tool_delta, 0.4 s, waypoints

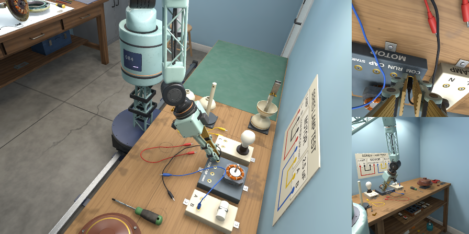R 235 774 665, 58 80 -15, 28 -3 96, 11. Base. Camera 840, 6 66 75, 100 -10 0

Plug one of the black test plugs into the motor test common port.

R509499512500501500489 B500500500
